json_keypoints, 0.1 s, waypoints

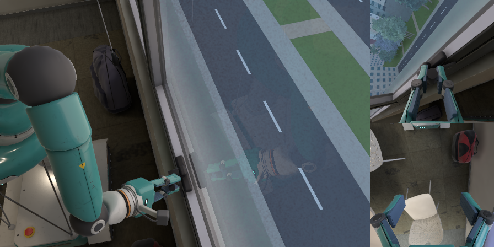R 535 49 1039, 0 0 -100, 0 100 0, 96. L 314 564 835, -37 75 -55, 61 -25 -75, 15. Camera 570 554 1539, -52 9 -85, 17 99 0
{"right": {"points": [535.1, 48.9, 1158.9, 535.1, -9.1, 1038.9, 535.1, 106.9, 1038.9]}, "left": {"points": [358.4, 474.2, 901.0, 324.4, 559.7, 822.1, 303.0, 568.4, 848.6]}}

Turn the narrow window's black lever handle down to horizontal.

{"right": {"points": [535.6, 48.1, 1158.7, 535.5, -9.8, 1038.6, 535.5, 106.2, 1038.7]}, "left": {"points": [377.7, 473.1, 882.0, 322.5, 558.4, 817.3, 314.2, 563.9, 834.7]}}
